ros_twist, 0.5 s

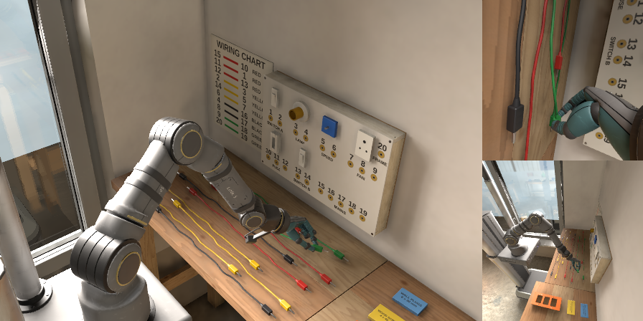R 590 -40 38, 26 -69 -68, 93 37 -1, 1, tips 13 30 104, 13 50 105, 5 37 54. Base. Camera -183 -690 993, 52 64 -57, 78 -63 0

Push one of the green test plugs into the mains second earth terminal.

twist: {linear: {x: -0.018, y: -0.046, z: 0.027}, angular: {x: 0.00, y: 0.04, z: 0.89}}
gripper: {position: 0.000}
thumb: {thumb_x: 0.002, thumb_y: 0.019, thumb_z: -0.007}
index: {index_x: 0.004, index_y: -0.017, index_z: -0.008}
middle: {middle_x: 0.000, middle_y: 0.002, middle_z: -0.002}
cmd_vel: {linear: {x: 0.000, y: 0.000}, angular: {z: 0.000}}
